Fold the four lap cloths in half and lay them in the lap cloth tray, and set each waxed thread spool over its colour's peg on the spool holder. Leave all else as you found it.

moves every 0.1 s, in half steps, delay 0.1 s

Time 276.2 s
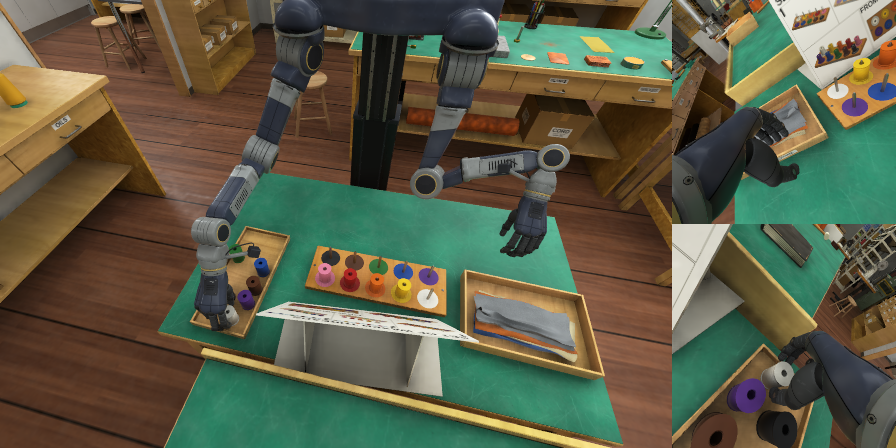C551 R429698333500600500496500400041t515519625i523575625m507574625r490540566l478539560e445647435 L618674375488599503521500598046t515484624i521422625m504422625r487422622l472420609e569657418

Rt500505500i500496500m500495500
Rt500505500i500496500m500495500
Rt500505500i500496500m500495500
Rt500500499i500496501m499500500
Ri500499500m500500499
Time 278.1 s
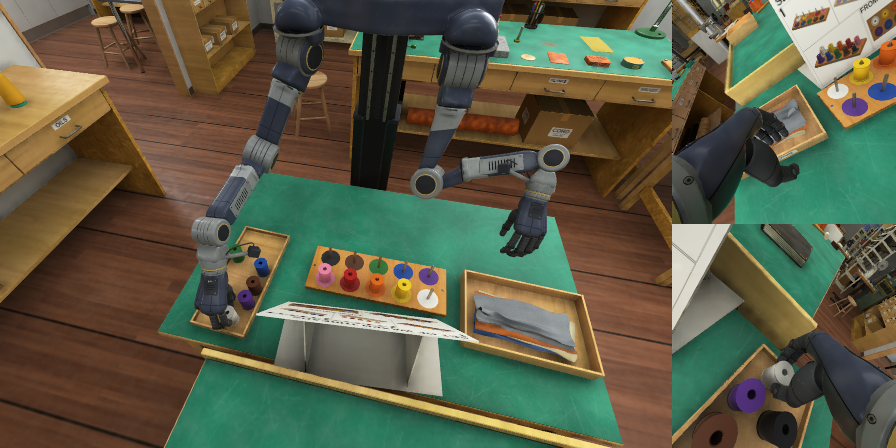C551 R429698333500600500496500400031t515524624i523569625m506570625r490542557l478542551e445647436 L618674375488599503521500598046t515484624i521422625m504422625r487422622l472420609e569657418

hold
Rm500493498r499501499
R501490503t501512498
R501478503i499496499
R501462503500502500500
R502448501
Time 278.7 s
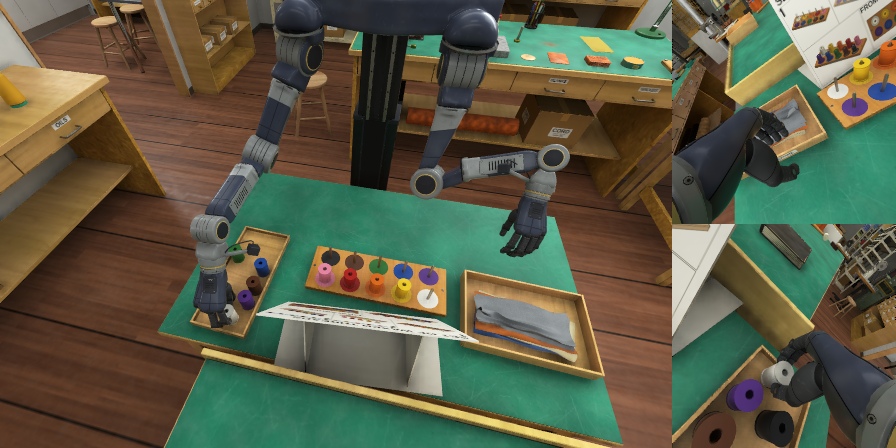C551 R429694333500600500495500400031t515524625i523569625m506570625r489543556l478542551e444647436 L618674375488599503521500598046t515484624i521422625m504422625r487422622l472420609e569657418

R506438506500500500500
R513432517500498500500
R529438530500496500500e494506518
R546456545500494500500
R557474554501494498500
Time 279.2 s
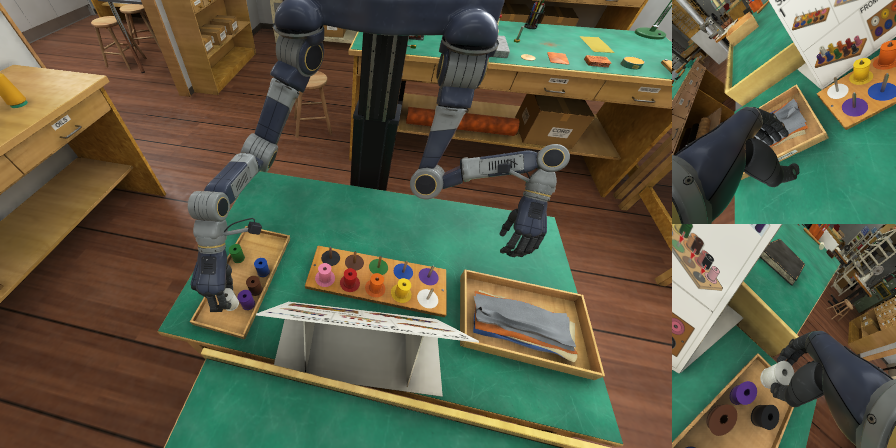C551 R436678339500600499498499400031t515524625i523569625m506570625r489543556l478542551e444649440 L618674375488599503521500598046t515484624i521422625m504422625r487422622l472420609e569657418

R563484555501494498500
R567492553502494501500
R569498552502494501500
R573500549501494498500
R574498548501494498500
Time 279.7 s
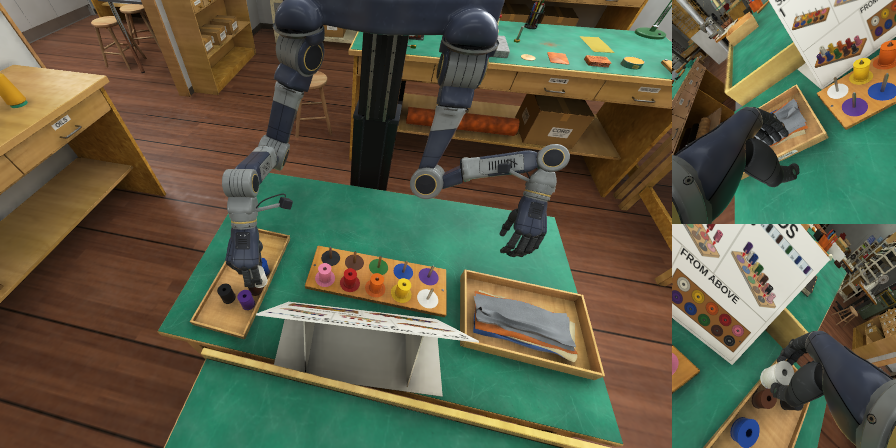C551 R452676352499600499503499400031t515524625i523569625m506570625r489543556l478542551e451655449 L618674375488599503521500598046t515484624i521422625m504422625r487422622l472420609e569657418

R576498544500494500500
R575500541500494500500
R575500534503494499500
R576498528503494499500t500512497
R576498524500494500500
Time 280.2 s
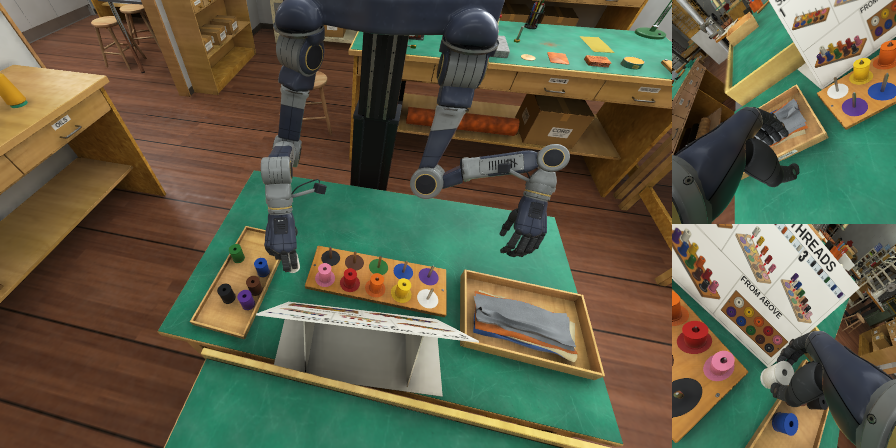C551 R476676364500600500509500400031t515524625i523569625m506570625r489543556l478542551e461660457 L618674375488599503521500598046t515484624i521422625m504422625r487422622l472420609e569657418

R578500520500494500500
R581500517500494500500
R582500515501494498500e498498487
R584498512501494498500
R584498507500494500500
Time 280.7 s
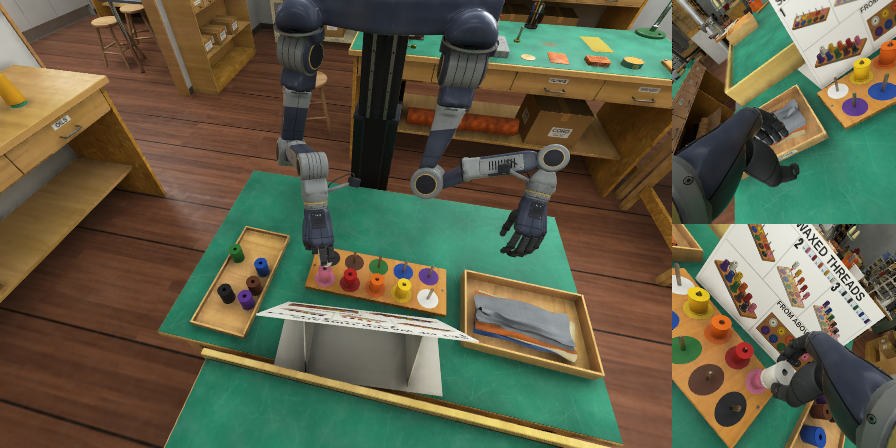C551 R498676368500600500514500401030t515524624i523569625m506570625r489543556l478542551e463660455 L618674375488599503521500598046t515484624i521422625m504422625r487422622l472420609e569657418

R584500503500494500500
R583500500500494500500
R582498494498492499500
R580498486498494499500
R579498483501494498500
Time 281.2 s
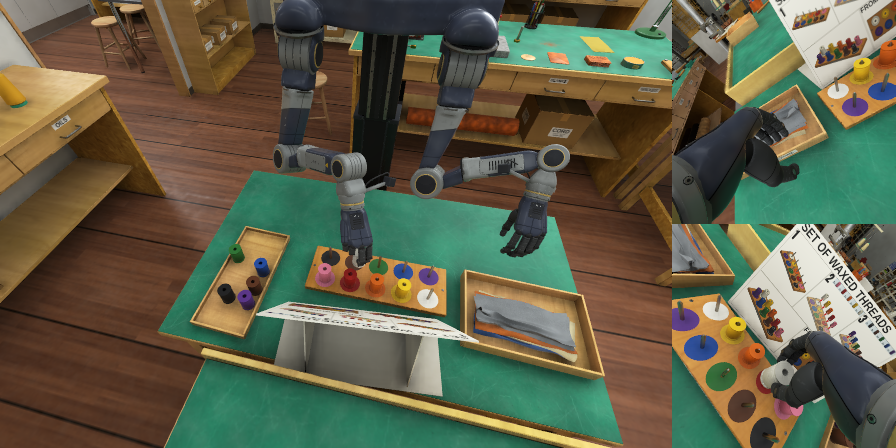C551 R522676366499600500520500402030t515524624i523569625m506570625r489543556l478542551e465657442 L618674375488599503521500598046t515484624i521422625m504422625r487422622l472420609e569657418

R578498481501494498500
R579498476498494499500
R579498476498494499500e531468442
R577498475498494499500e537464445
R576498473498494499500
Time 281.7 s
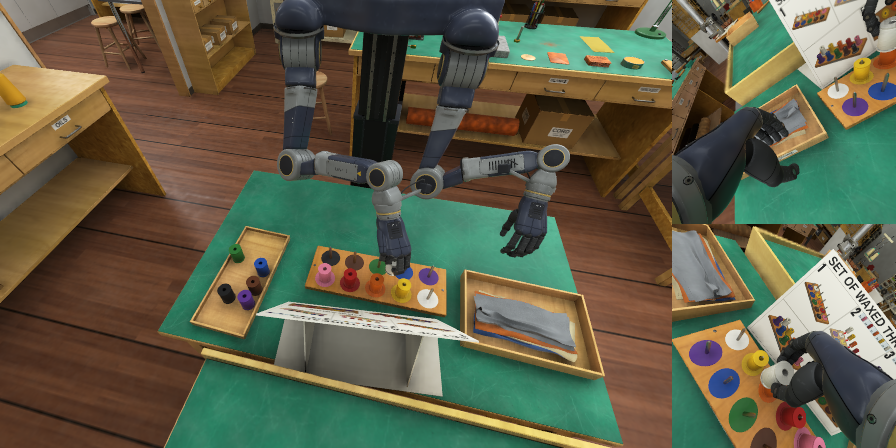C551 R542676359500600500525500403030t515524624i523569625m506570625r489543556l478542551e472650428 L618674375488599503521500598046t515484624i521422625m504422625r487422622l472420609e569657418

R575498474499494497500
R573500473498496499500t499511498m500492497
R564504473498496499500
R552508475
R537510480
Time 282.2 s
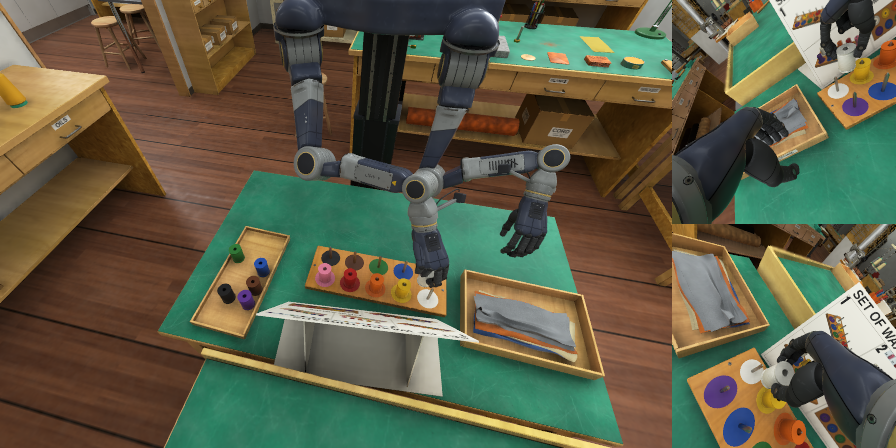C551 R564677350500600500530500405031t514523625i523569625m506569625r489543556l478542551e489639416 L618674375488599503521500598046t515484624i521422625m504422625r487422622l472420609e569657418

R523508488
R510504494
R501500498
hold
Rt501512497
hold
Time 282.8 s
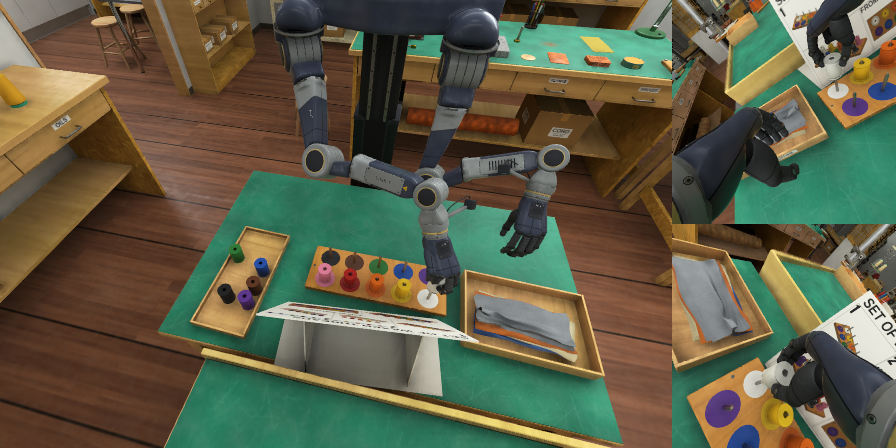C551 R567679348500600500530500405031t514523625i523569625m506569625r489543556l478542551e492636415 L618674375488599503521500598046t515484624i521422625m504422625r487422622l472420609e569657418

hold
hold
R498500503
hold
hold
hold
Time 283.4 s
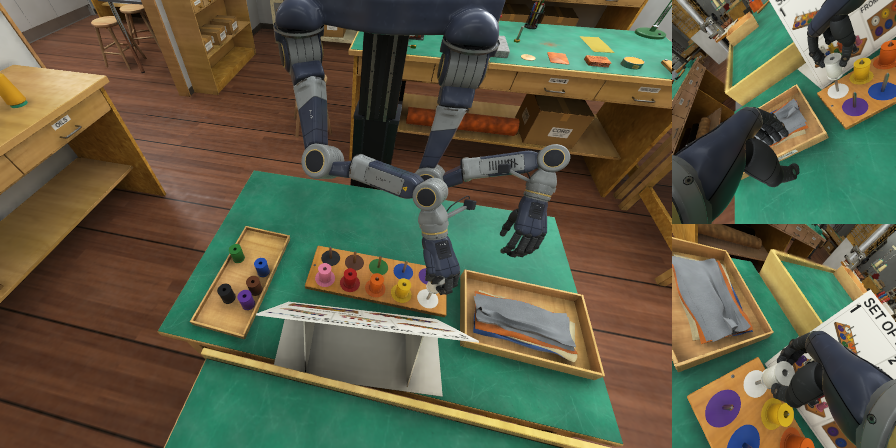C551 R567679348500600500530500405030t514524624i523569625m506569625r489543556l478542551e492637415 L618674375488599503521500598046t515484624i521422625m504422625r487422622l472420609e569657418

R498500503
R498502503
R499506502
R499508502
R498510503
R498512503
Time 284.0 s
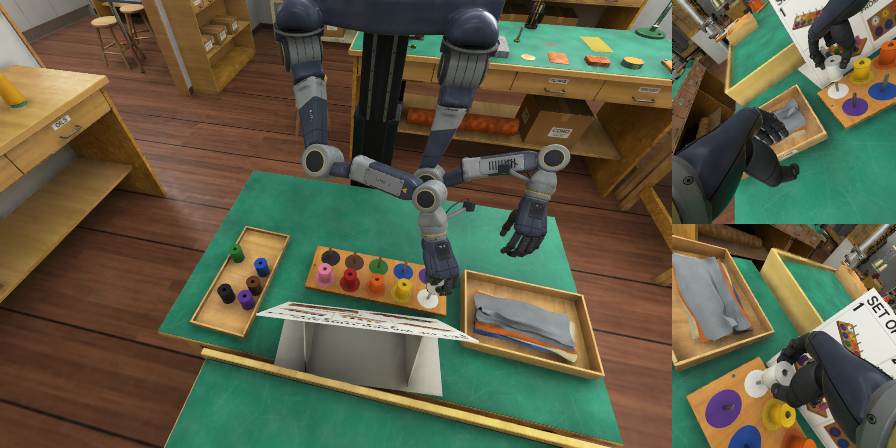C551 R567681348500600500530500405030t514524624i523569625m506569625r489543556l478542551e492637416 L618674375488599503521500598046t515484624i521422625m504422625r487422622l472420609e569657418

R499514502
R499516502
R498520503t502512498
R498524503
R499526502
